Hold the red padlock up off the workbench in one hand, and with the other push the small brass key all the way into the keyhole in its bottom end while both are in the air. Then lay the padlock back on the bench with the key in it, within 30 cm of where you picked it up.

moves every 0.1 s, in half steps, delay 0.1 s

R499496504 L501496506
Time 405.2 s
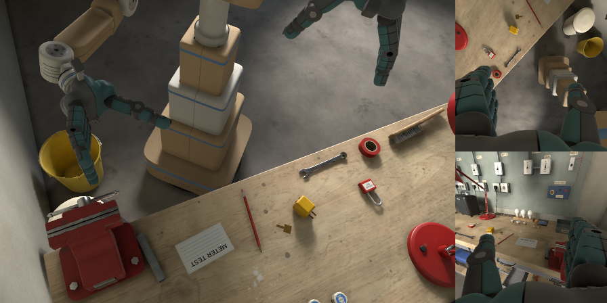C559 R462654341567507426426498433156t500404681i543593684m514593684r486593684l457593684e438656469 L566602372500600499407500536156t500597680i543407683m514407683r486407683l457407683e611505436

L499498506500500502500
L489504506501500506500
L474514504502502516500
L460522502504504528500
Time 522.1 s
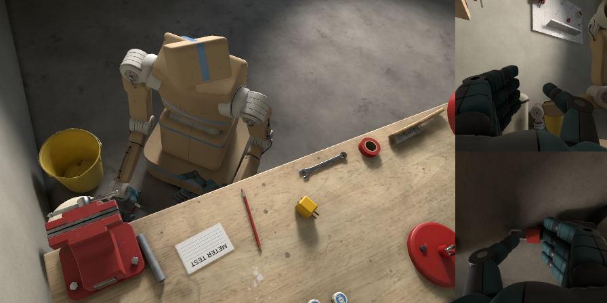C559 R423917401505600508448509415050t500461681i543536683m514536683r486536683l457536683e438826472 L491814386410456502502500600050t500539680i543464684m514464684r486464684l457464684e581819457

hold
R500500500
R500506500
R498510502
R498514502
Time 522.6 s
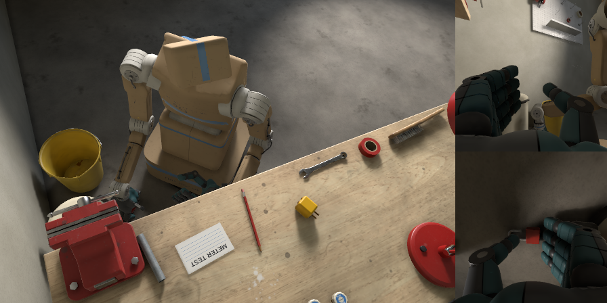C559 R423918401504600507448509415050t500461681i543536683m514536683r486536683l457536683e438826472 L491814386410456502502500600050t500539680i543464684m514464684r486464684l457464684e581819457

R501512506
R505506507t500503500i500497500m500497500r500497500l500497500
R508502515502500500500t500505500i500495500m500495500r500495500l500495500
R511498519
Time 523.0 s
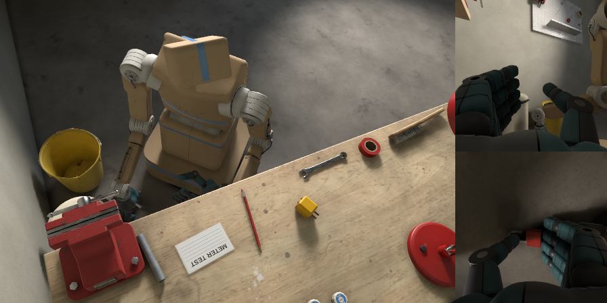C559 R424921402505600508448509415048t500461681i543536683m514536683r486536683l457536683e438826472 L491814386410456502502500600050t500539680i543464684m514464684r486464684l457464684e581819457

R513496520504500497500t500505500i500495500m500495500r500501500l500495500
R513496522507500495500t500502500i500499500m500499500r500501500l500499500
R513496522507500495500t500509497i500497499m500497499r500497499l500497499
R513496520507500495500t500515496i500494499m500494499r500494499l500494499
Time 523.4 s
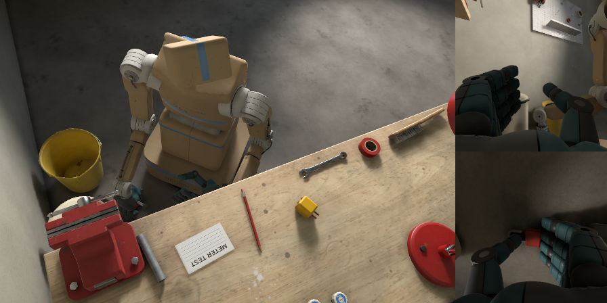C559 R426920407507599512448514415041t500465680i543532683m514532683r486532683l457532683e440826474 L491814386410456502502500600050t500539680i543464684m514464684r486464684l457464684e581819457

R508496513505500495500t500521493i500491498m500491498r500491498l500491498
R501496504506500497500t500523492i500489498m500489498r500489498l500489498
R496496499506500497500t500519493i500489498m500489498r500489498l500489498
R495496497t500514495i500491498m500491498r500491498l500491498
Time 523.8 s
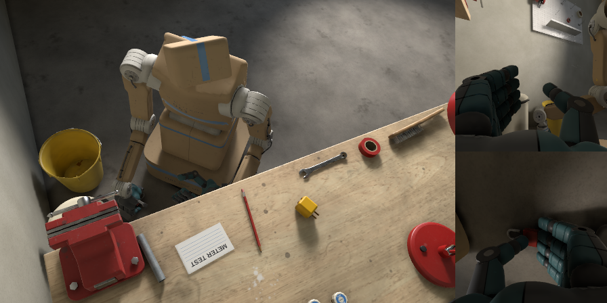C559 R427920409509598516449519416016t500482676i543524682m514524682r486524682l457524682e439826474 L491814386410456502502500600050t500539680i543464684m514464684r486464684l457464684e581819457

Rt500510497i500493499m500493499r500493499l500493499
Rt500507498i500495499m500496499r500496499l500495499
Rt500503500i500498500m500499500r500499500l500498500
Rt500500501i500499500m500501500r500501500l500499500
Rt500497502i500501501m500502501r500502501l500501501
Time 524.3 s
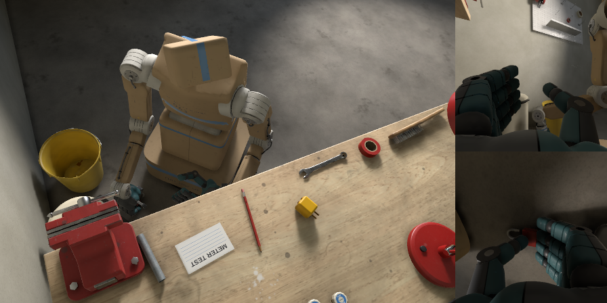C559 R427920409510598517449520416016t500480677i543522682m514522682r486522682l457522682e438826472 L491814386410456502502500600050t500539680i543464684m514464684r486464684l457464684e581819457

R496496501500506500500m500501501r500501501
R494496501500512500500t500497502m500500501r500500501
Ri500499500l500499500
R500498502t500499501
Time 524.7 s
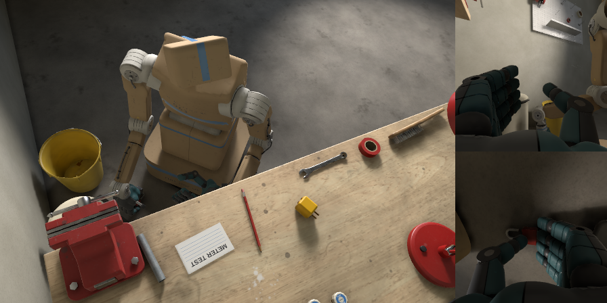C559 R426920409511598517445520419019t500478678i543523683m514523683r486523683l457523683e437826473 L491814386410456502502500600050t500539680i543464684m514464684r486464684l457464684e581819457

R500500502m500499500r500499500
R500502502i500499500m500499500r500499500l500499500
hold
hold
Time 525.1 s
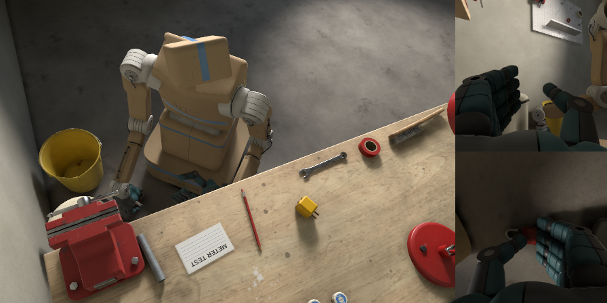C559 R426920409511598517445520419019t500478679i543522683m514522683r486522683l457522683e437826473 L491814386410456502502500600050t500539680i543464684m514464684r486464684l457464684e581819457

R500498502t500501500i500498500m500498500r500498500l500498500
R500496502t500502500
hold
Rt500503500
Ri500498500m500498500r500498500l500498500
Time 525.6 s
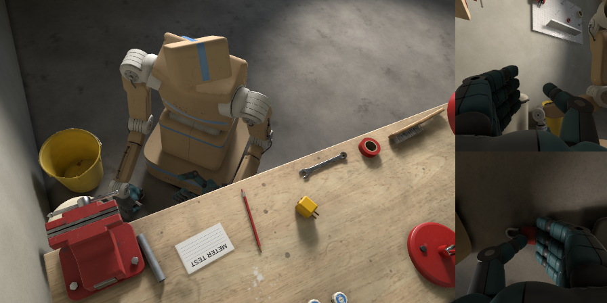C559 R426920409511598517445520419017t500478679i543521683m514521683r486521683l457521683e437826473 L491814386410456502502500600050t500539680i543464684m514464684r486464684l457464684e581819457

hold
R500500500
R500502500t500503499i500498499m500498499r500498499l500498499
hold
hold
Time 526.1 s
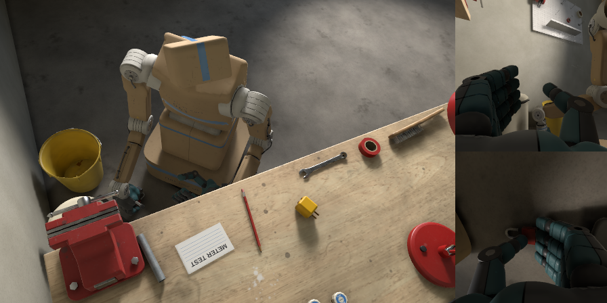C559 R426920409511598517445520419015t500479679i543520683m514520683r486520683l457520683e437826473 L491814386410456502502500600050t500539680i543464684m514464684r486464684l457464684e581819457

R502500500t500509497i500495499m500496499r500496499l500495499
R502496500t500518493i500492498m500492498r500492498l500492498
R500492500t500524489i500489496m500489496r500489496l500489496
R500486500
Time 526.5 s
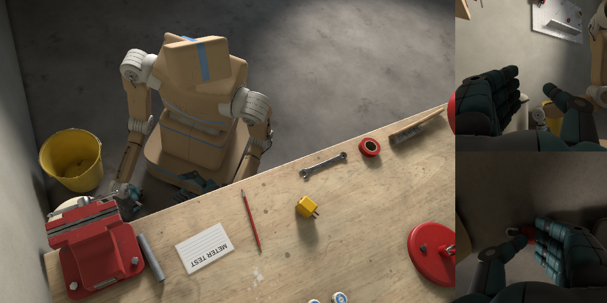C559 R426920409511598517445520419014t500479679i543519683m514519683r486519683l457519683e437826473 L491814386410456502502500600050t500539680i543464684m514464684r486464684l457464684e581819457

R500474502504500497500t500525489
R502468502507500495500m500491497r500491497
R500470502507500495500t500525488
R500476502505500495500i500491497m500492498r500492498l500491497
